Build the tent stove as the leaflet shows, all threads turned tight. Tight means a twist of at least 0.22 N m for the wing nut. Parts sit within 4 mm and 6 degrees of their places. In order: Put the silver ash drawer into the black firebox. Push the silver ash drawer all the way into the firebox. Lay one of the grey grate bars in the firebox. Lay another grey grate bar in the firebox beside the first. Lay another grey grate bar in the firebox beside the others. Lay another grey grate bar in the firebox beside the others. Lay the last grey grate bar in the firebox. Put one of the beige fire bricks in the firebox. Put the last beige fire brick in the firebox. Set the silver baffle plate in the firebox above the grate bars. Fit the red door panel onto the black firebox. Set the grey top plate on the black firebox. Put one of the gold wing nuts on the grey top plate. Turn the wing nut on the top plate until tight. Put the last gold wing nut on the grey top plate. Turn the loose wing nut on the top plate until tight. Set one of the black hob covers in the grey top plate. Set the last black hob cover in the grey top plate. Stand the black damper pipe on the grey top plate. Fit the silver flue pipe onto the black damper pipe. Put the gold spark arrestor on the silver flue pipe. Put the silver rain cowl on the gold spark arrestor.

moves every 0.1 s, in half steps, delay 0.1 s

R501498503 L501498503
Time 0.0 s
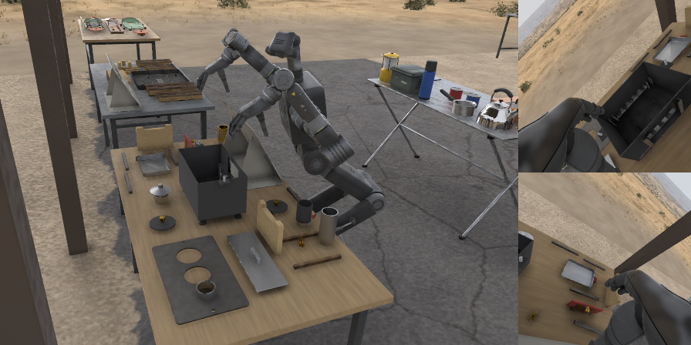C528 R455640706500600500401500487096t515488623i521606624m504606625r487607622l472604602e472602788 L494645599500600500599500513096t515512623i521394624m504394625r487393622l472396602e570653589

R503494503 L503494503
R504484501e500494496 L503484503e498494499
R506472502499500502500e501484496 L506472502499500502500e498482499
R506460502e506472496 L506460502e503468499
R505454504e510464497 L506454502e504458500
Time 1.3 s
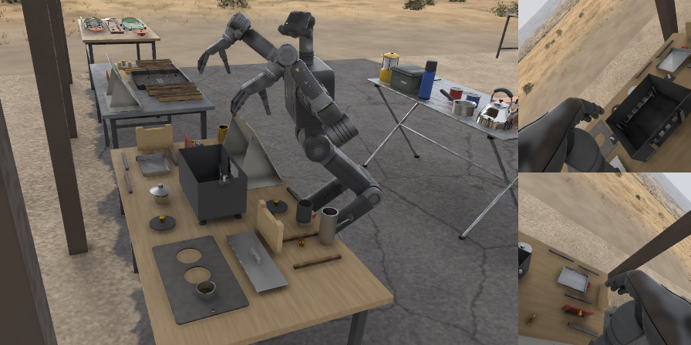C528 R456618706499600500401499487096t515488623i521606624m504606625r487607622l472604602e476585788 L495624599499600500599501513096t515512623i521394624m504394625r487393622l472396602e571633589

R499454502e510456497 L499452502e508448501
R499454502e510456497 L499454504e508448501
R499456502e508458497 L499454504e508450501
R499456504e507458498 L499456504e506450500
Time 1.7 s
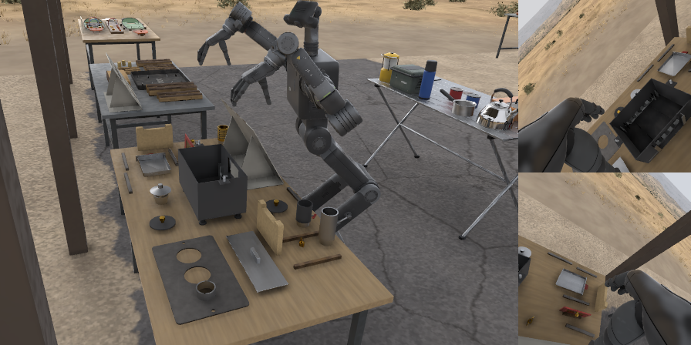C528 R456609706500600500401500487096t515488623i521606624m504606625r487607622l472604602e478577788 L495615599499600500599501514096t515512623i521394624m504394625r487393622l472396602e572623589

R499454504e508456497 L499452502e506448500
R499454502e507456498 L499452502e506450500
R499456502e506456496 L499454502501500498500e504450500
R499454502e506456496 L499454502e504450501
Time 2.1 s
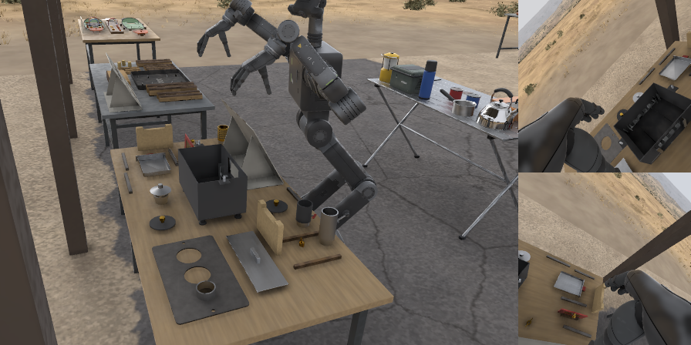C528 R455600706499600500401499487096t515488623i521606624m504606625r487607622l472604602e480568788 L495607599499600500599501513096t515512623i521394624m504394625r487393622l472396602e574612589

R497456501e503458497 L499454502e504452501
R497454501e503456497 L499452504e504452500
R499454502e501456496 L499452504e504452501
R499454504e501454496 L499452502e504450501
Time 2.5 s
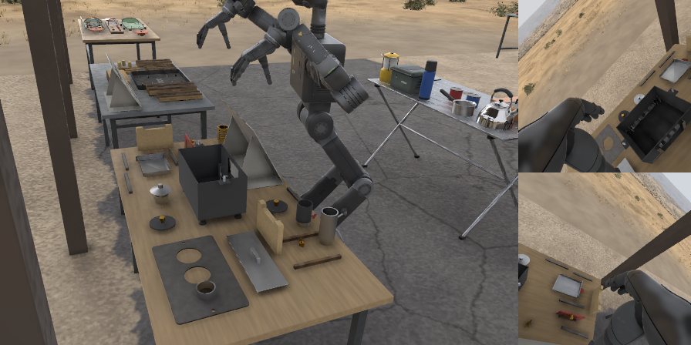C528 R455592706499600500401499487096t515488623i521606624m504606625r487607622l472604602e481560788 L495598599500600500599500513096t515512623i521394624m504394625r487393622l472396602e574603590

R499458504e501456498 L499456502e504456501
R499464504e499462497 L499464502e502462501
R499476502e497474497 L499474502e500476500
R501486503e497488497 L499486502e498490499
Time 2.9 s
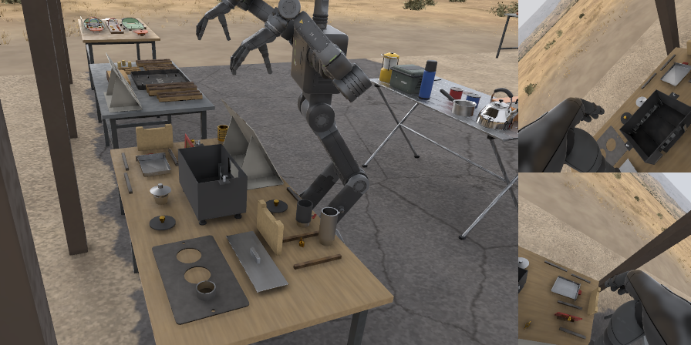C528 R455584706499600500401499487096t515488623i521606624m504606625r487607622l472604602e481552788 L495590599500600500599500513096t515512623i521394624m504394625r487393622l472396602e575594590

R501494503
hold
hold
hold
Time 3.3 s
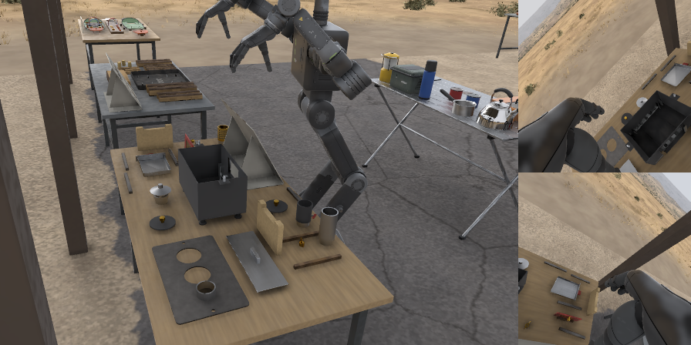C528 R455583706500600500401500487096t515488623i521606624m504606625r487607622l472604602e480550788 L494589598500600500599500513096t515512623i521394624m504394625r487393622l472396602e575592590

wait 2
R502500501499500497500
R505504498498502495500
R512510492493502491500e500500494
R518516488490504487500e500498494
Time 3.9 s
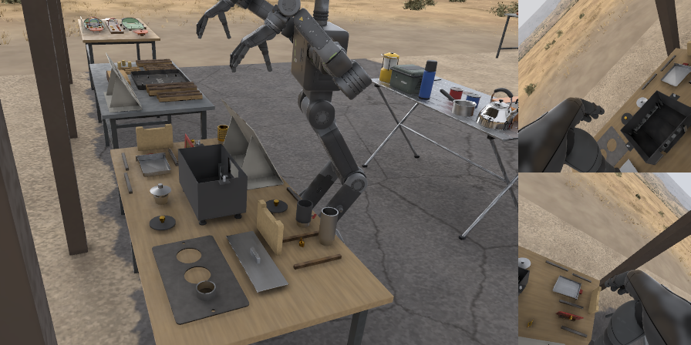C528 R455583705502600499401502487096t515488623i521606624m504606625r487607622l472604602e480551788 L494588599500600500599500513096t515512623i521394624m504394625r487393622l472396602e575592590

R524522483488508482500e501498492
R530526477485510477500e500498489
R536532473483514472500e499500487
R542532469481516467500e498500489
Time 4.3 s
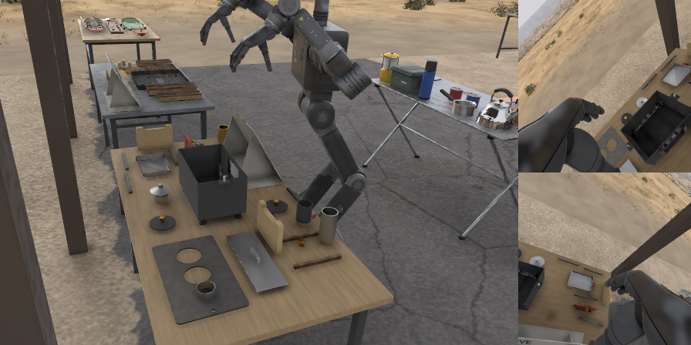C528 R461588701514599490401513492096t515488623i521606624m504606625r487607622l472604602e480551787 L494589599500600500599500513096t515512623i521394624m504394625r487393622l472396602e575592590

R547536467480520462500e499502487
R553536463479526455500e499502487
R558534462478532451500e499502485
R563530460478538446500e498500484
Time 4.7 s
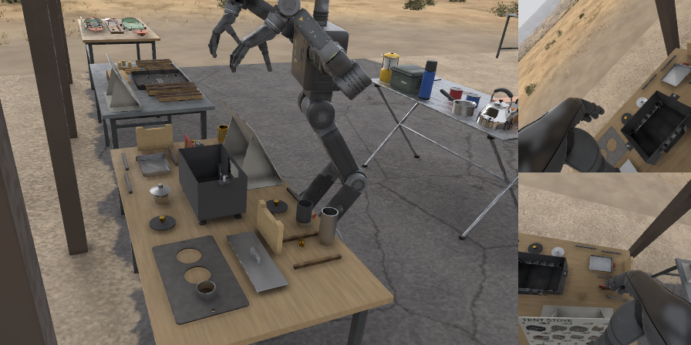C528 R471595693537589474408539503096t515488623i521606624m504606625r487607622l472604602e480551785 L494589598500600500599500513096t515512623i521394624m504394625r487393622l472396602e575592590

R565528459480544441500e498502484
R564524456484550436500e498502482
R561520453486556430500e499504480
R559514452490564427500e499502480
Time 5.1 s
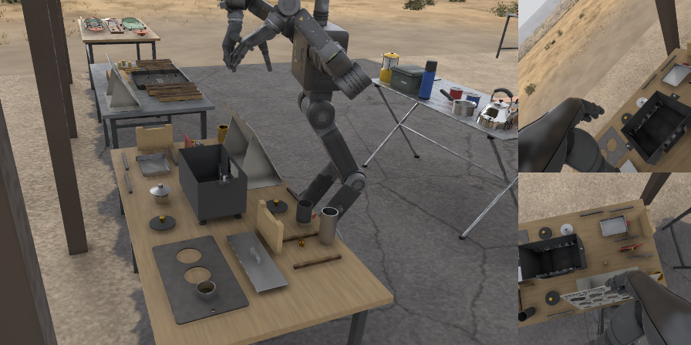C528 R484600683557565449435573521096t515488623i521606624m504606625r487607622l472604602e480551783 L494589599500600500599500513096t515512623i521394624m504394625r487393622l472396602e575592590

R553510452496570423500e497504480
R544508453501576419500e497504480
R532506450505582414500e498506478
R519504452511586410500e500504478
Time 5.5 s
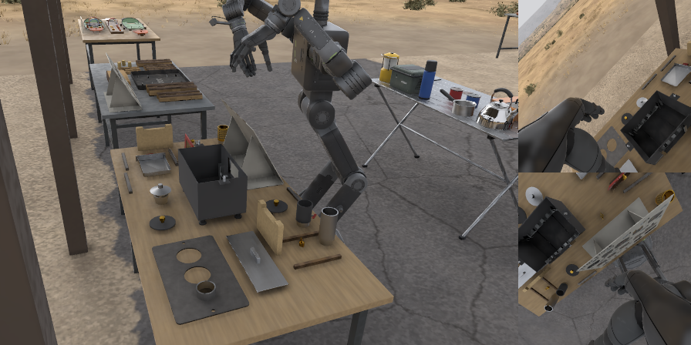C528 R494601672551535421495593537096t515488623i521606624m504606625r487607622l472604602e480552779 L494588598500600500599500513096t515512623i521394624m504394625r487393622l472396602e575592590

R506502451515588407500e497506480
R496496449515590405500e496508481
R484488447512590404500e495510485
R472472446503590403500e495514492
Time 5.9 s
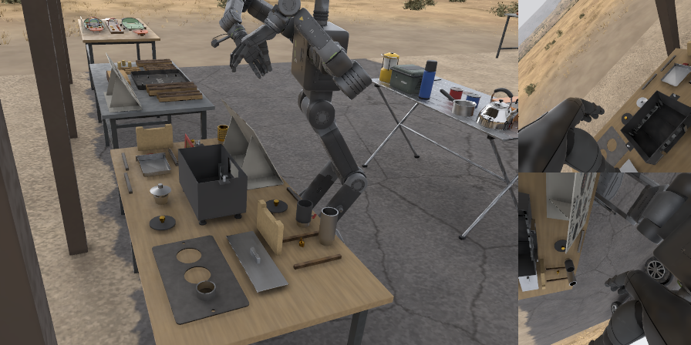C528 R493601661513523404569568526096t515488623i521606624m504606625r487607622l472604602e479553776 L494588598500600500599500513096t515512623i521394624m504394625r487393622l472396602e575592590

R456456447494590405500e492518499
R443448454491590408500e489522506
R432452469490588410500e486526509
R424466486494586410500
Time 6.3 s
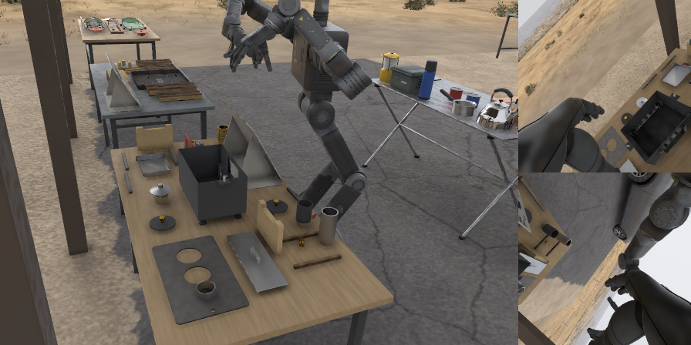C528 R483593651470527409595512472096t515488623i521606624m504606625r487607622l472604602e478555776 L494588598500600500599500513096t515512623i521394624m504394625r487393622l472396602e575592590

R422490502501584410500
R425510512506582406500
R430530520510582403500e486540499
R437544525515580401500e487540490
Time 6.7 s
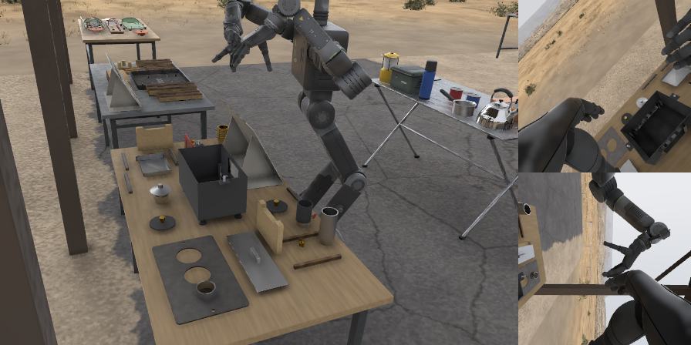C528 R467594651450556434556463426096t515488623i521606624m504606625r487607622l472604602e476560778 L494588599500600500599500513096t515512623i521394624m504394625r487393622l472396602e575592590

R444556528518576404500e487542484
R452556529518572415500e490536477
R457554533520570426500e493530474
R460548536525566437500e496526466
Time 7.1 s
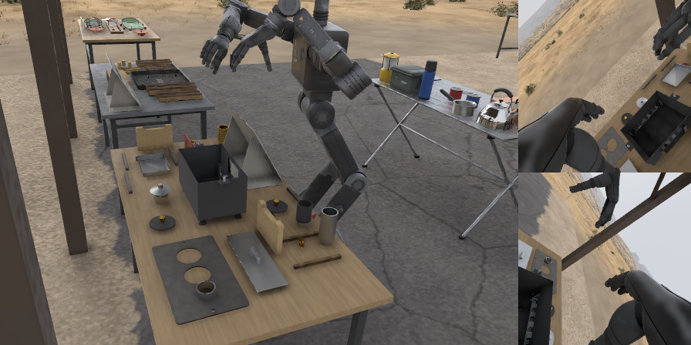C528 R457606657470589465487460409096t515488623i521606624m504606625r487607622l472604602e473568776 L494588598500600500599500513096t515512623i521394624m504394625r487393622l472396602e575592590

R464540538527560448500e499520470
R471536540528556455500e500516466
R479532543529552460500e502512467
R490528543527546463500e502512467
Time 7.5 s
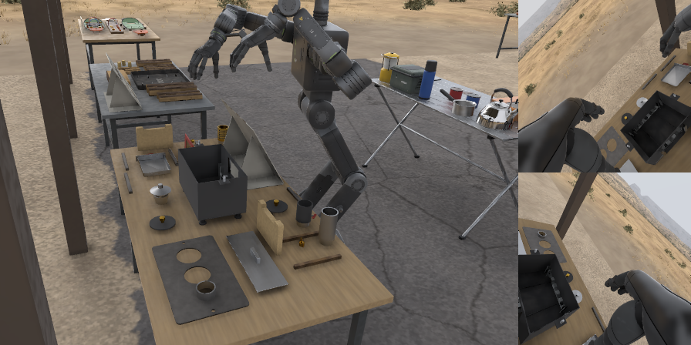C528 R451615665495599490442489419096t515488623i521606624m504606625r487607622l472604602e473572770 L494588598500600500599500513096t515512623i521394624m504394625r487393622l472396602e575592590

R498524544526542465500e503512471
R506518541525538469500e503512471
R510514540524534471500e503512475
R516512536523528473500e504508474
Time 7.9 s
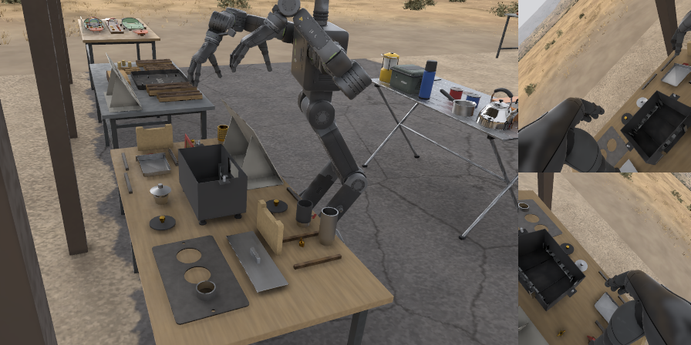C528 R452620673518598505422517439096t515488623i521606624m504606625r487607622l472604602e473575766 L494588598500600500599500513096t515512623i521394624m504394625r487393622l472396602e575592590

R517508534521526474500e504510480
R517504528519522478500
R516502525516518481500
R515500523515514482500
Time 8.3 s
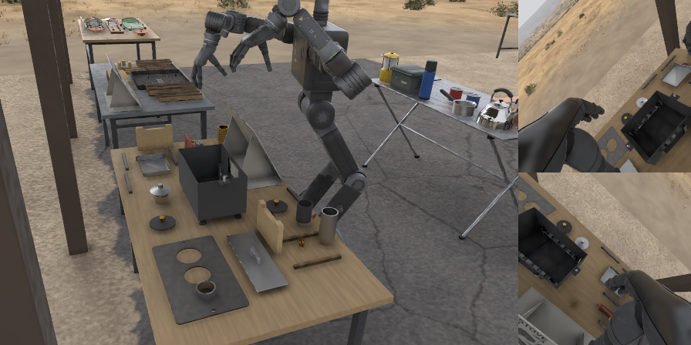C528 R455621680536592514418538457096t515488623i521606624m504606625r487607622l472604602e473577762 L494588598500600500599500513096t515512623i521394624m504394625r487393622l472396602e575592590

R514500518512512485500
R512500513508508490500e501508486
R508498512507506494500
R505498508
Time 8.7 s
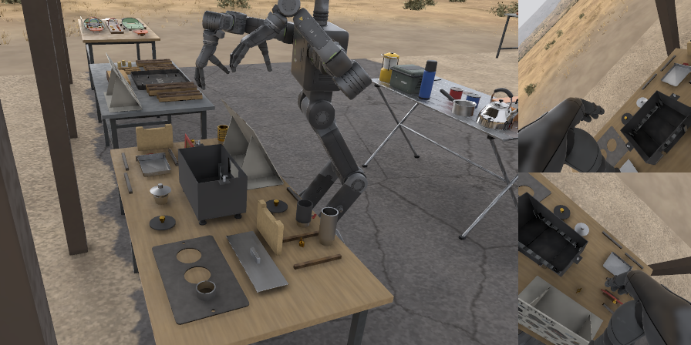C528 R458622683545588518419548466096t515488623i521606624m504606625r487607622l472604602e474577760 L494588598500600500599500513096t515512623i521394624m504394625r487393622l472396602e575592590

hold
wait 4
R503496503
R502496505
R502496505
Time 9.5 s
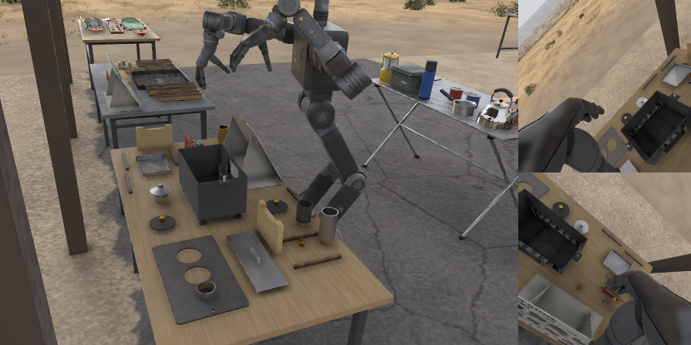C528 R458621683546587519419549468096t515488623i521606624m504606625r487607622l472604602e474577760 L494588598500600500599500513096t515512623i521394624m504394625r487393622l472396602e575592590

hold
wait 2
Rr500497501
Ri501500500m501500500r500476499l501488505
Ri502500500m502500500r501442481l505457504
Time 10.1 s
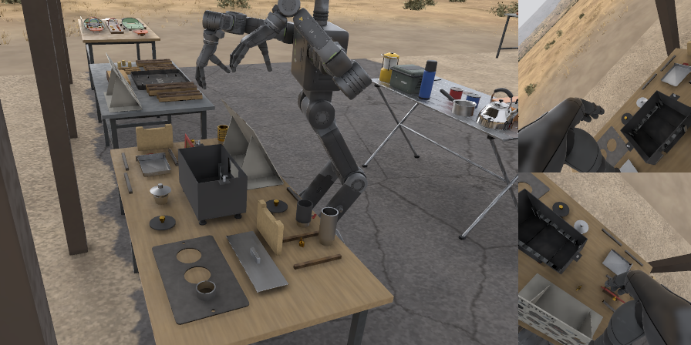C528 R458621683546587519419549468096t515488623i521606624m504606625r487604622l472604603e474577760 L494588598500600500599500513096t515512623i521394624m504394625r487393622l472396602e575592590

Ri502500500r502442455l507438480
Rr503465451l505452456
Rl502481460
Rl501499478
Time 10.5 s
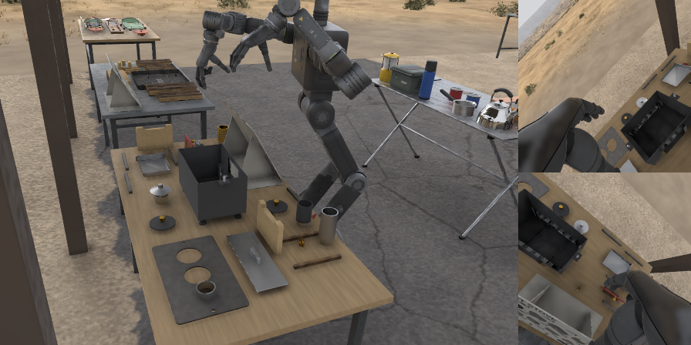C528 R458621683546587519419549468096t515488623i523606624m506606625r490540575l479537574e474577760 L494588598500600500599500513096t515512623i521394624m504394625r487393622l472396602e575592590

Rl501501495
R507506505t500504501i500493501m500496500r500501496l500501496
R520532510t500509501i500488501m500490500e496508511
R535560516t500511501i501486500m500488500e491522522
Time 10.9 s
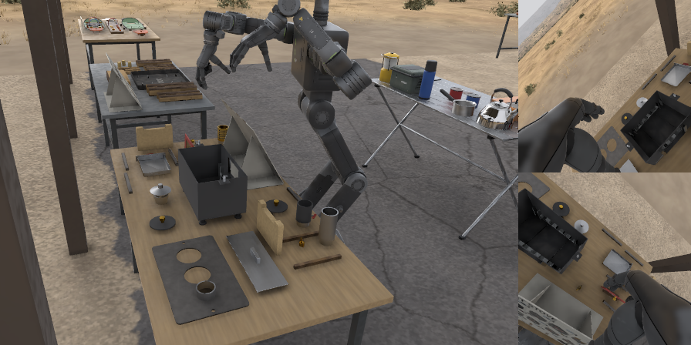C528 R459622684546587519419549468096t515490624i523600625m506604625r490540568l479539561e474577760 L494588598500600500599500513096t515512623i521394624m504394625r487393622l472396602e575592590

R546578520499500497500t500513500i501488500m500488500e489536528
R548584521t500512500i500488500m500488500e490542526
R550588521t500512500i500487500m500488500
R548586521t500513500i500488500m501488500
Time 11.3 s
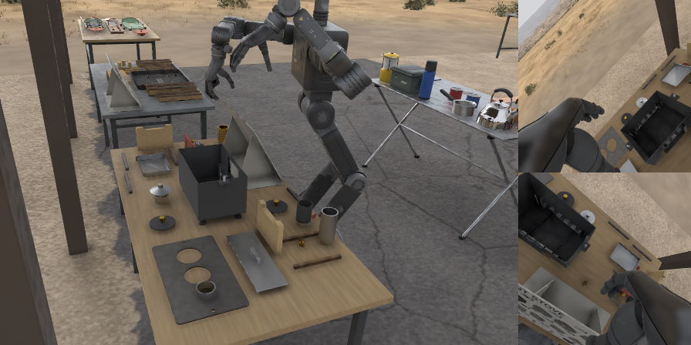C528 R467637687546587518420550467064t515506624i524583625m506587625r490540566l478539560e472583766 L494588599500600500599500513096t515512623i521394624m504394625r487393622l472396602e575592590

R546580520t500512500i500494500m501488500
R537564514t500510500i500495500m500493500
R524536509t500502500m500495500
R509512505t500502500i500497500m500497500
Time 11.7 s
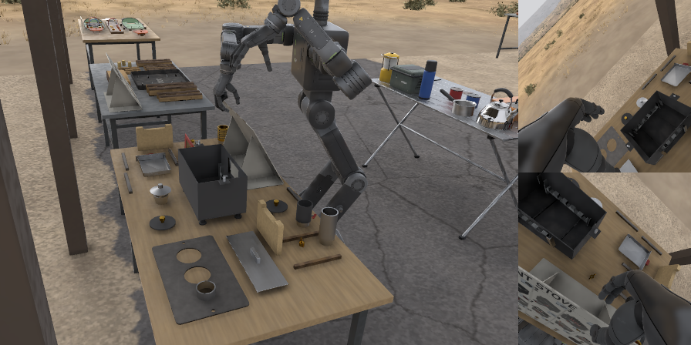C528 R475652690547587518420550467039t515520624i524573625m506574625r490540566l478539560e471592769 L494588599500600500599500513096t515512623i521394624m504394625r487393622l472396602e575592590

Rt500505499i500497499m500497499r500500499
Rt500499500i500499500m500499500
Rt500503500i500498500m500498500
R507508505t500499500i500501500m500500501
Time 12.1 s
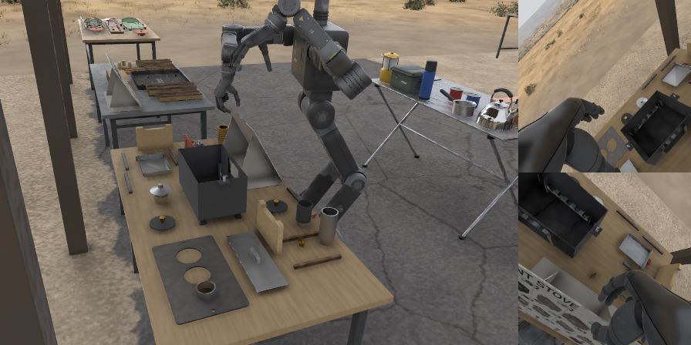C528 R476653690547587518420550467035t515522624i524570625m506572625r490540566l478539560e471593770 L494588598500600500599500513096t515512623i521394624m504394625r487393622l472396602e575592590

R514524508t500501500i500501500
R521540512r500500501
R525548514500502500500
R524542511e501514498
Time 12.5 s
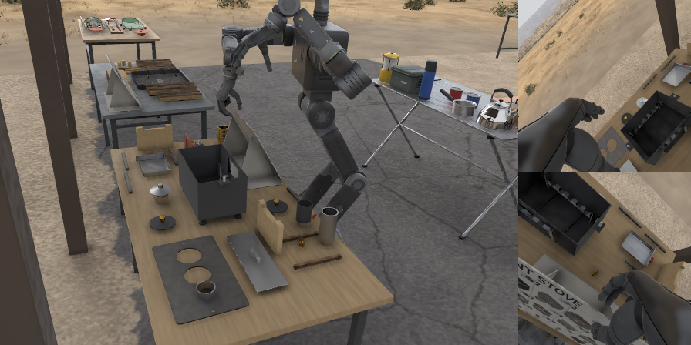C528 R478658692547587518420550468034t515522624i524571625m507572626r490540566l478539560e471595771 L494588598500600500599500513096t515512623i521394624m504394625r487393622l472396602e575592590

R520536510e501512498
R512520507e501508498
hold
hold
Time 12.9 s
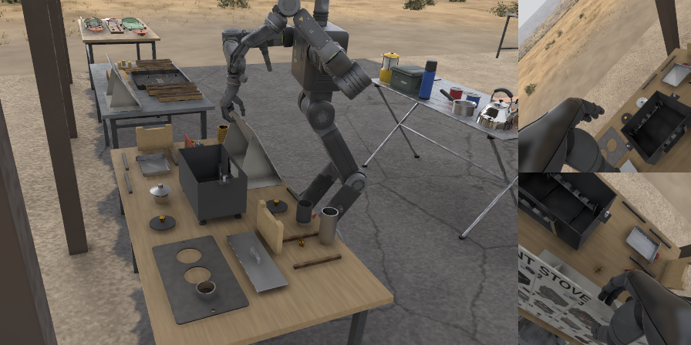C528 R481665693547587518419550468034t515522624i524571625m507572626r490540566l478539560e471598771 L494588598500600500599500513096t515512623i521394624m504394625r487393622l472396602e575592590

hold
Rt500503500i500497500m500495499
Rt500504500i500496500m500494499
Rt500504500i500496500m500494499
Rt500504500i500496500m500495500
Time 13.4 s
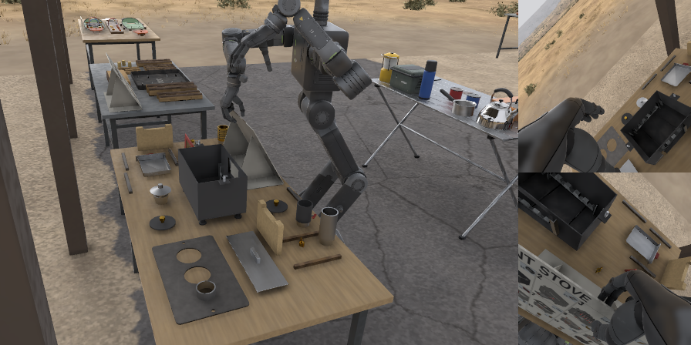C528 R481665693547587518419550468027t515526624i524568625m506567625r490540566l478539560e471598771 L494588598500600500599500513096t515512623i521394624m504394625r487393622l472396602e575592590

Rt500504500i500496500m500496500
Rt500504500i500496500m500496500
Rt500504500i500496500m500496500
Rt500504500i500496500m500496500
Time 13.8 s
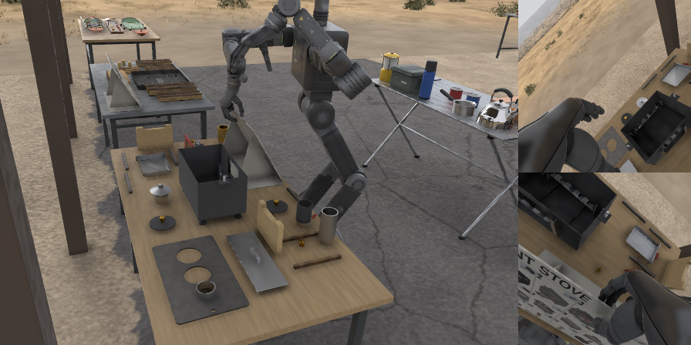C528 R481665693547587518419550468017t516530624i524563625m506561625r490540566l478539560e471598771 L494588598500600500599500513096t515512623i521394624m504394625r487393622l472396602e575592590

Rt499504500i500496500m500496500
Rt499504500i500496500m500495500
Rt500504500i500495500m500495500
Rt500504500i500495500m500495500
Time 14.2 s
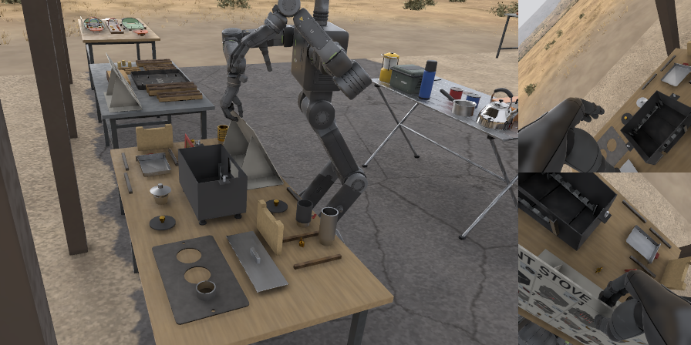C528 R481665693547587518419550468007t515535624i524558625m507556625r490540566l478539560e471598771 L494588598500600500599500513096t515512623i521394624m504394625r487393622l472396602e575592590

Rt500504500i500495500m499500500
Rt500504500i500495500m500501500
Rt500501499i499499499m500498499
Rt501509497i498496498m500494498r500500498l501500498
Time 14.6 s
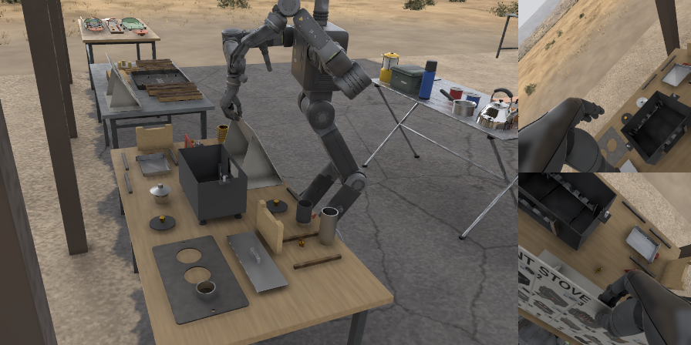C528 R481665693547587518419550468001t515538625i524553626m506555625r490540566l478539560e471598771 L494588598500600500599500513096t515512623i521394624m504394625r487393622l472396602e575592590

Rt502516493i498493496m499491496r500500497
Rt502519492i498491496m499490495r500500497l501500497
Rr500500497
R498498510t502517493r500500497l501500497
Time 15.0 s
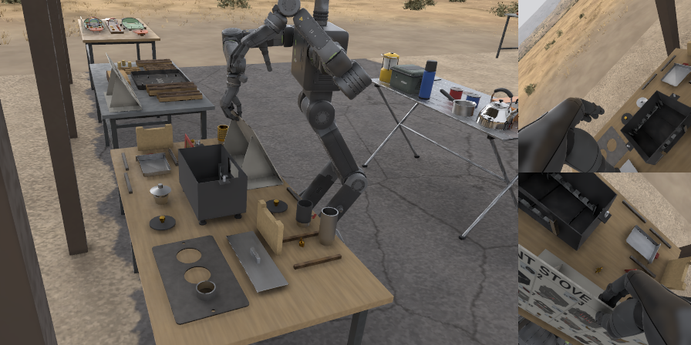C528 R481665693547587518419550468000t515540623i524553625m506553625r490540563l479539557e471598771 L494588598500600500599500513096t515512623i521394624m504394625r487393622l472396602e575592590

R496498516r500500497
R495498519r500500497l500500498
R495496518r500500497l500500498
R496496516
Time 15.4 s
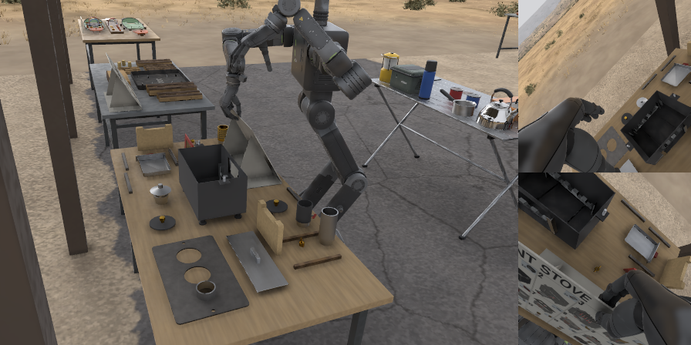C528 R480665695547587518419550468000t515540623i523553625m506553625r491540560l479539554e470598773 L494588598500600500599500513096t515512623i521394624m504394625r487393622l472396602e575592590

R495496518r500501498l500501498
R493496519
R492496521
R495498518r499501499l500501499
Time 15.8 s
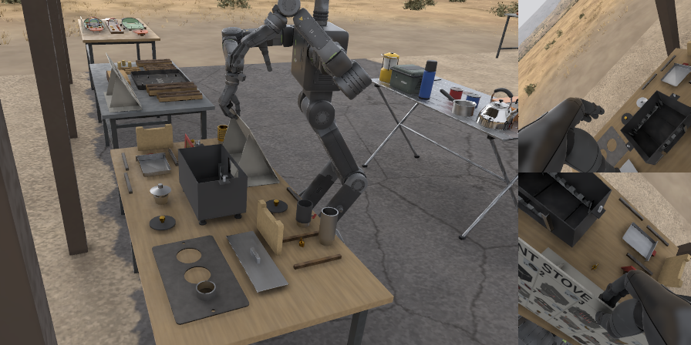C528 R479664698547587518419550468000t515540624i523553625m506553625r491541557l479540552e470598776 L494588598500600500599500513096t515512623i521394624m504394625r487393622l472396602e575592590

R498498512
hold
Rt501517493r500502499
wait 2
Rt501511496i499494498m499494497
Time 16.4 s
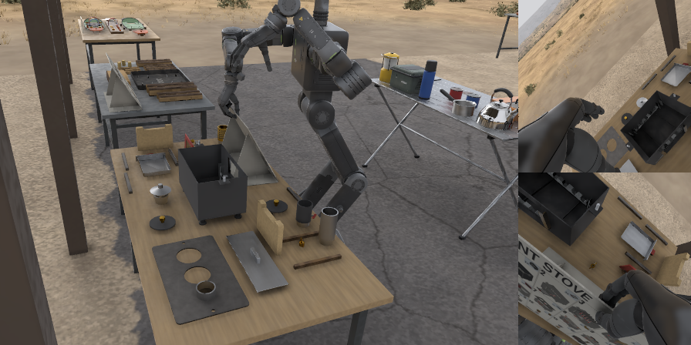C528 R478664700547587518419550468000t515540624i523553625m506553625r490543556l478541551e470598778 L494588598500600500599500513096t515512623i521394624m504394625r487393622l472396602e575592590

Rt500503499i500499499m500498499r500499500
Rt500499500i500501500m500501500
Rt500499500i500501500m500502500
Rt500498500i500502500m500502500
Rt500498500i500502500m500502500
Rt500493500i500507500m500508500r500499502l500499501
Rt500487501i501514500m500514500r500499504l501497503
Rt500487500i500513500m500514500l500499505
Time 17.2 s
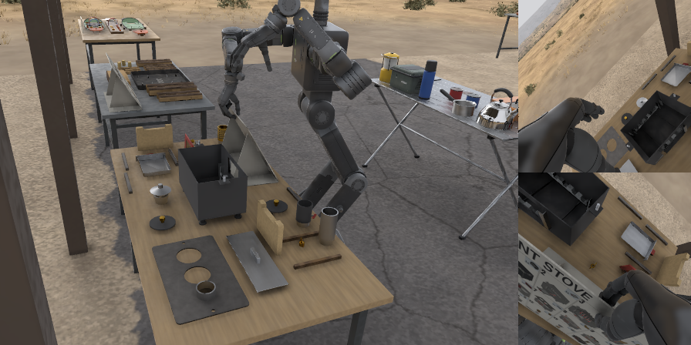C528 R478664700547587518419550468008t515535624i524558625m506558625r490542557l478541551e470598778 L494588598500600500599500513096t515512623i521394624m504394625r487393622l472396602e575592590

Rm500508500r500499506l500499504
Rt500496500
Rr500500504l501500502
R499494502r500500502
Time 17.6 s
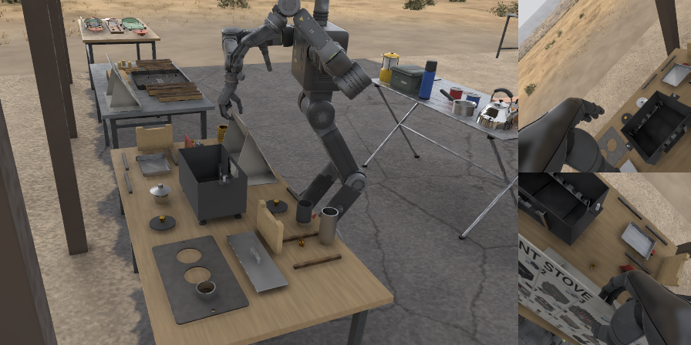C528 R479664700547587518419550468033t515523624i524571625m506571625r490540563l478539556e470598778 L494588598500600500599500513096t515512623i521394624m504394625r487393622l472396602e575592590

R492482499r500500502l500500502
R484468496l500500502
R477454493
R477444493
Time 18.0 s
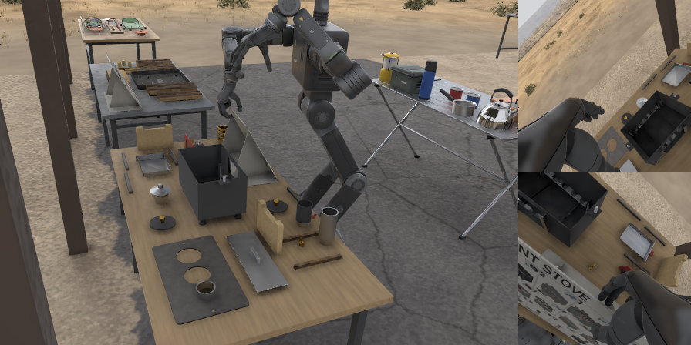C528 R477662699547587518419550468034t515522624i524571625m506571625r490540566l479539559e470597778 L494588599500600500599500513096t515512623i521394624m504394625r487393622l472396602e575592590

R479436494
R484430496
R490430498e500458494
R496440500
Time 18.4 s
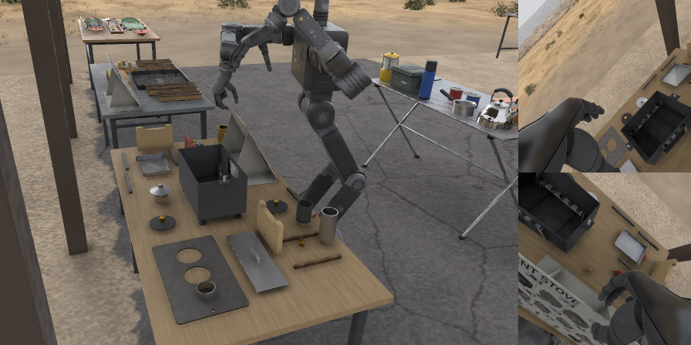C528 R473650698547587518419550468034t515522624i524571625m506571625r490540566l479539559e470591777 L494588598500600500599500513096t515512623i521394624m504394625r487393622l472396602e575592590

R499464502
hold
hold
hold
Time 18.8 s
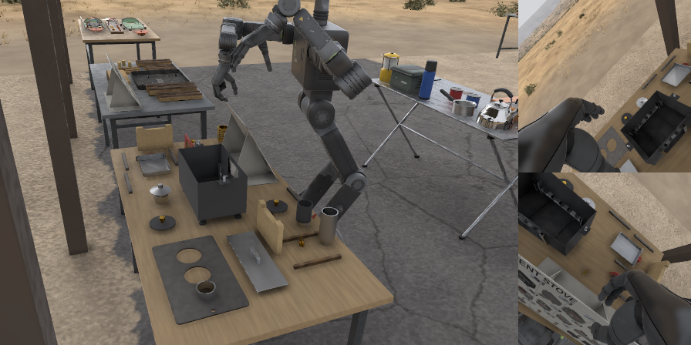C528 R472642697547587518419550468034t515522624i524571625m506571625r490540566l479539559e470586777 L494588599500600500599500513096t515512623i521394624m504394625r487393622l472396602e575592590

B500500501
B502500508
B505500519
B509501532
B513501543
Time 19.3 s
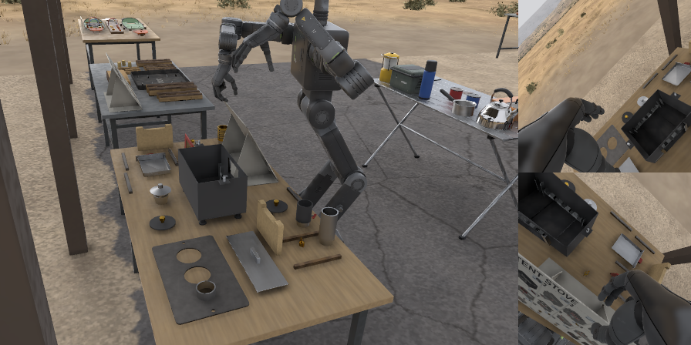C528 R472642695546587519420550466034t515522624i524571625m506571625r490540566l479539559e468586775 L497588597500600500599500516096t515512623i521394624m504394625r487393622l472396602e577592590

B516501553
B518501562
L499498504 B520502570
B522502577
